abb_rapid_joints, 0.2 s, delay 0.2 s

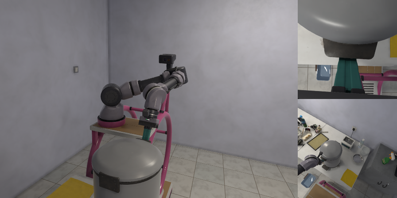R joints 60 -73 86 131 60 68 153, 533 249 312, 41 -2 -91, -5 -100 0, 0. Camera 1204 494 722, -92 -31 -25, -34 94 4
MoveAbsJ [60.3,-72.9,86.3,130.8,59.5,68.0,152.6], vmax, fine, tool0;
g_MoveTo 0.0;

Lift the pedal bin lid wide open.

MoveAbsJ [59.6,-70.8,83.6,130.4,56.5,68.8,152.5], vmax, fine, tool0;
